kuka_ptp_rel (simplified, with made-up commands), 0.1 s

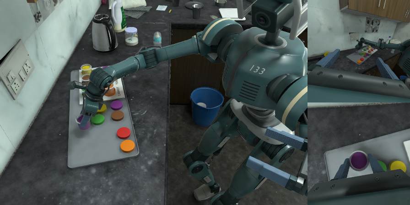R joints 68 28 -55 73 -137 86 47, 658 -231 951, 45 -11 -88, -24 -97 0, 55. L joints 19 48 42 118 -57 86 -30, 346 316 1240, 47 -88 -7, -88 -45 -16, 110. Torso joints 386. Base. Camera 682 512 1652, -30 -68 -67, -91 42 -1

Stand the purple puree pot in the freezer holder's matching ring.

R: PTP_REL {A1 -0.99, A2 3.54, A3 0.94, A4 3.31, A5 1.04, A6 0.88, A7 0.19}
R: GRIP(52.8)
L: PTP_REL {A1 0.01, A2 0.02, A3 -0.02, A4 0.06, A5 -0.01, A6 -0.04, A7 0.04}
